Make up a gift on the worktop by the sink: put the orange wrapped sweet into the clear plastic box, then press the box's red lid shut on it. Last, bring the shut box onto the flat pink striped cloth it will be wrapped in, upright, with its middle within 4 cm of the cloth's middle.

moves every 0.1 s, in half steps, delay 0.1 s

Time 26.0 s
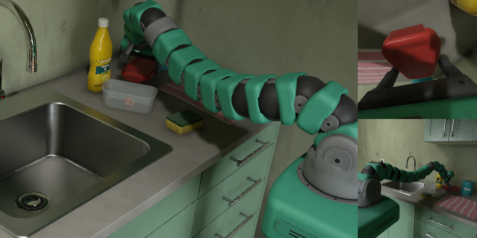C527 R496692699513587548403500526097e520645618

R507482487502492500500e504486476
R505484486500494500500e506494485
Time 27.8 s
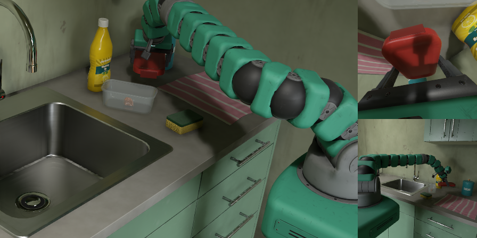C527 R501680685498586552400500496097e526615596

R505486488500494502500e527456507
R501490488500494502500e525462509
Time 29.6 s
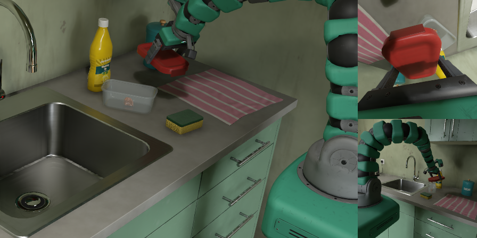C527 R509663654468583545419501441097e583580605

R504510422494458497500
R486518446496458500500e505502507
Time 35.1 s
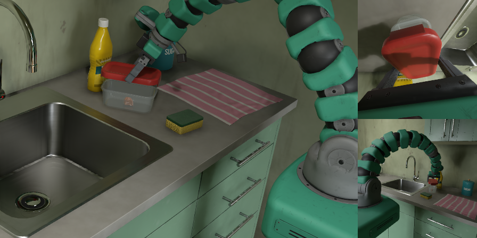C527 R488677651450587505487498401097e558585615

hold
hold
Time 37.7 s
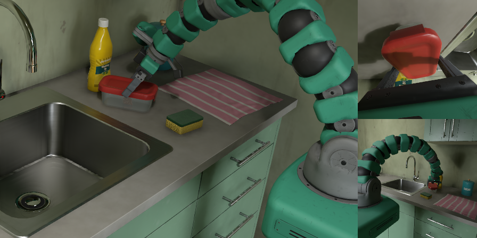C527 R487689652449586505487498401097e555595616

hold
R500508500
R500498500
R500486500
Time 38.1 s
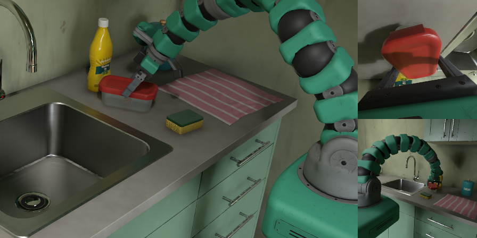C527 R487689652449586505487498401097e555595616

R500472498
R502460498
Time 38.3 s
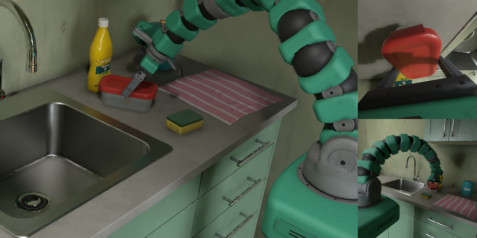C527 R487689652450586505487498401097e555594616

R502456498
R500462500
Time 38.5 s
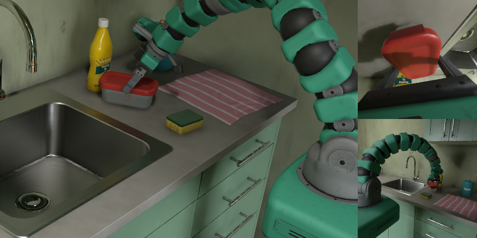C527 R487685652450586506487499401097e556591615

R502472500
hold
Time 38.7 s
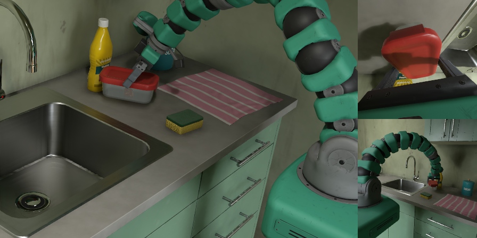C527 R487682652450586505487498401097e557588615

hold
hold
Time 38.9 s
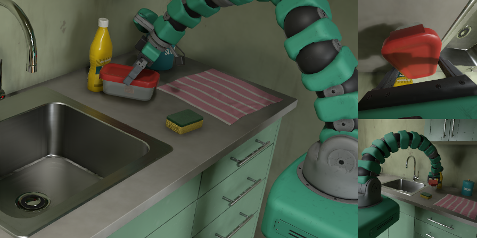C527 R487679652450586505487498401097e557587615

R500496498
hold
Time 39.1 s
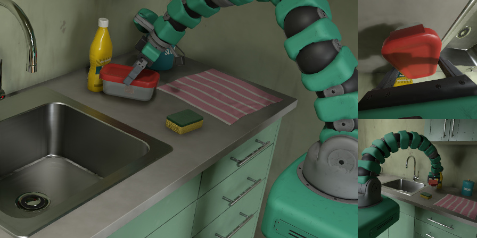C527 R487680652450586505487498401097e557587615

R513496507500504500500
R534498518500512500500
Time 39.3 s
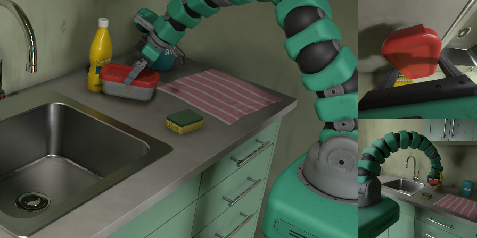C527 R487679652450586505487498401097e557587615

R561498533500520502500
R584496545500526502500
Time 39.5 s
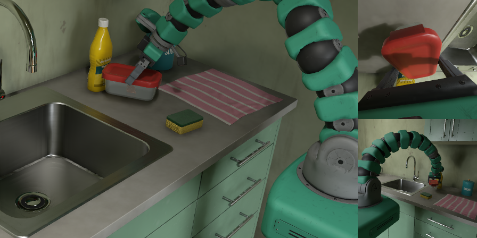C527 R489680653450586507484498401097e560586616

R595496552500530500500
R601496553498532500500
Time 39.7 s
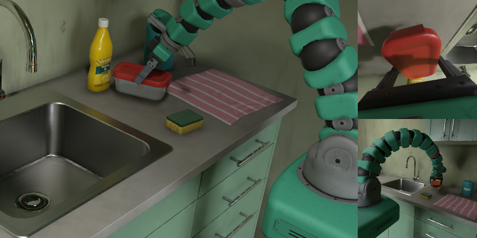C527 R496680657450586511476499403097e567585618

R603498555498532500500
R603498557500534500500
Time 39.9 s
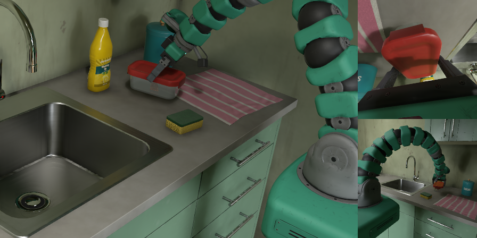C527 R509680664452586518462498408097e575584620

R603498555500534500500
R603500555500534500500
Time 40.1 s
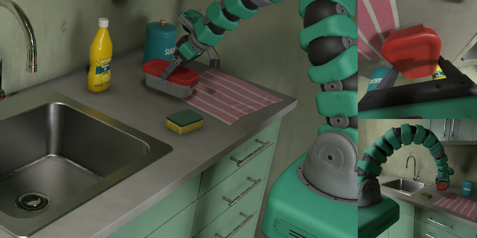C527 R520680670454586524450498413097e582582622

R603500553498532498500
R603498553498532498500
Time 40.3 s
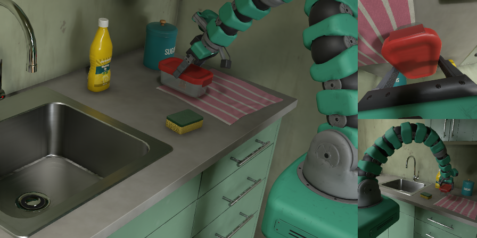C527 R529680675456585529442498418097e588581623

R605500555500534500500
R603502553500534500500
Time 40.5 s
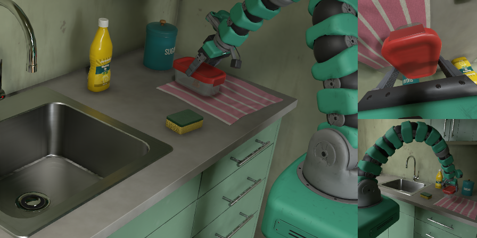C527 R539680680460586533433497426097e593581624

R586514545500530498500
R559528534502522498500
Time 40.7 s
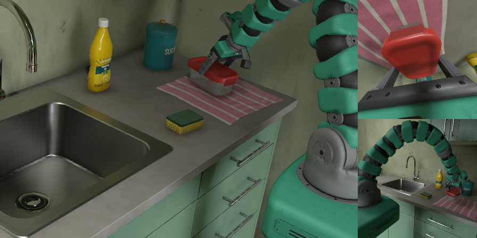C527 R551681686465586537424497435097e598581626

R532536519502512498500
R515530508
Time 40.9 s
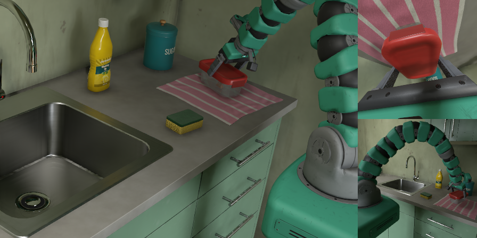C527 R560684691470586541417497444097e600583628

R504516502
hold
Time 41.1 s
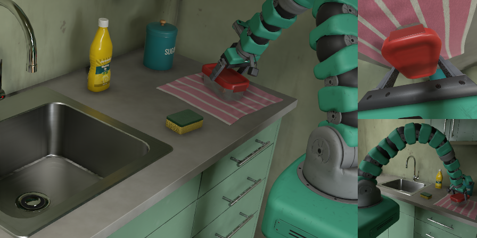C527 R562688692471586542416498446097e600585629

hold
hold
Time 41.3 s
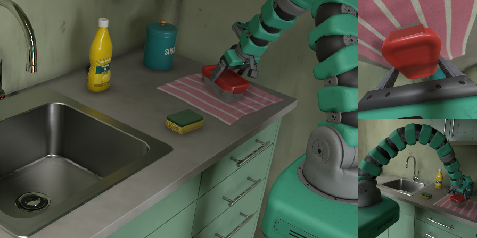C527 R562689692471586542416498446097e600586630

hold
R498500500
hold
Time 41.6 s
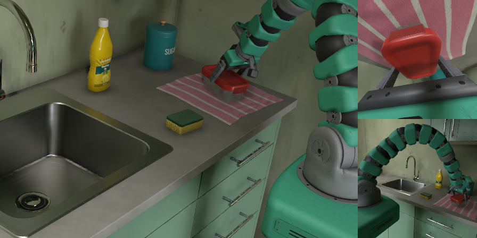C527 R562689692471586542416498446097e600586630

R498500500
hold
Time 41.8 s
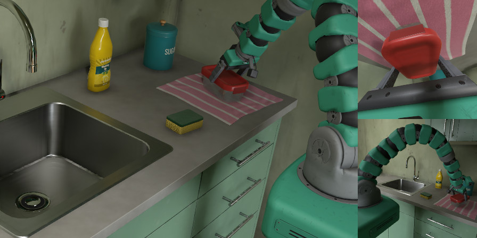C527 R562689692471586542416498446097e600586630

hold
R500500500500500502513
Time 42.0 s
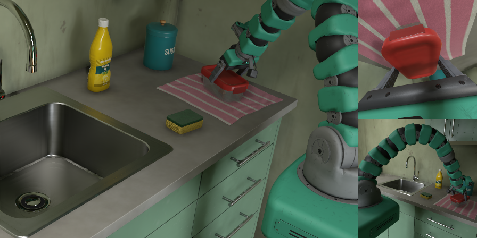C527 R562689692471586542416498446097e599586630

hold
hold
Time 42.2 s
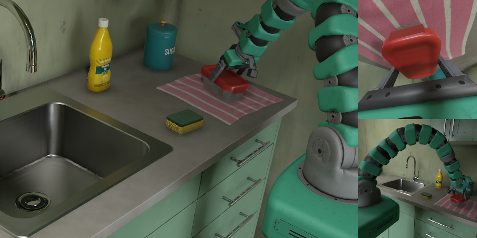C527 R562689692470586542416497446097e600586630

hold
hold
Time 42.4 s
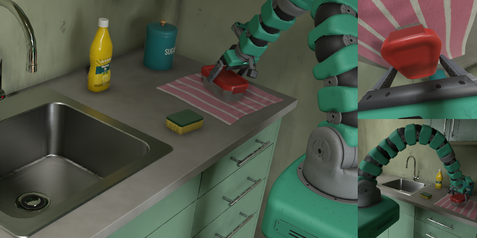C527 R562689692470586542416497446110e600586630

R505486492
R512468485
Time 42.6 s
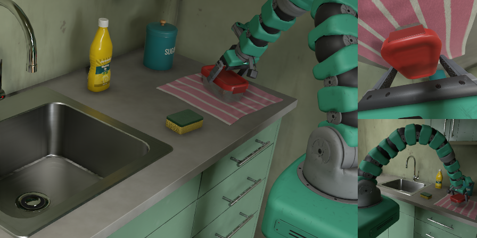C527 R562689692470586542416497446110e600587630

R521444474
R524426464500500500500
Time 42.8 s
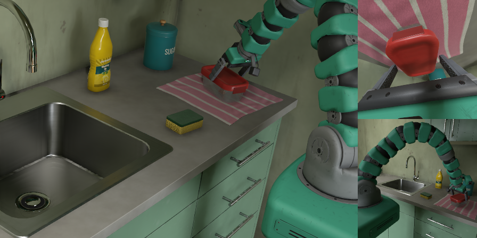C527 R563685690470586542416497446110e601584628

R524426462
R519442472
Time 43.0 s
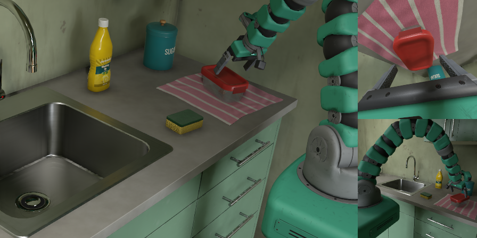C527 R566677686471586543416498446110e604577624

R512464485
hold
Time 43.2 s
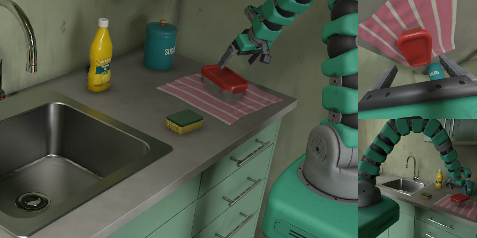C527 R568672684470585543416498446110e606571620

R500498496
hold
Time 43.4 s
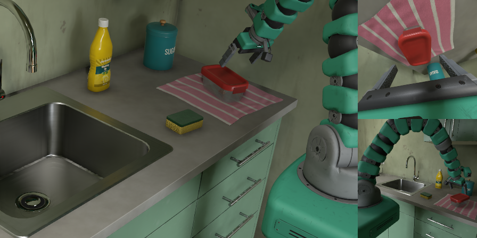C527 R568671684470586543416498446110e607570619

hold
hold
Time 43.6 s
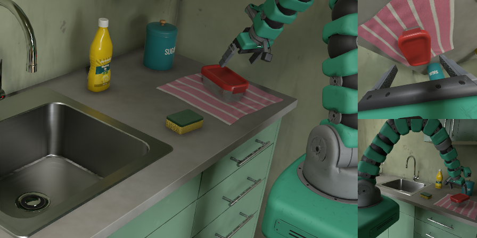C527 R568671683470586542416497446110e607570619

hold
hold
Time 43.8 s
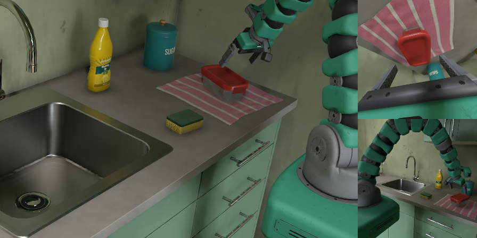C527 R568671683470586542416497446110e607570619

hold
hold
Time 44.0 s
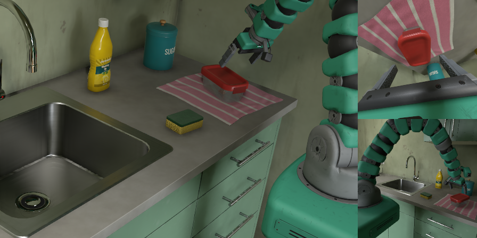C527 R568671683470586542416497446110e607570619

hold
hold
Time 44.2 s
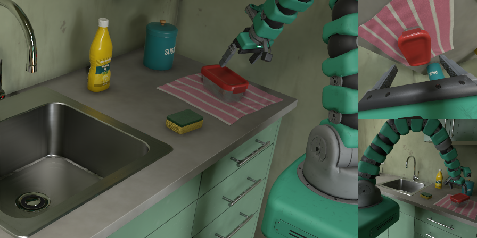C527 R568671683470586542416497446110e607570619

done
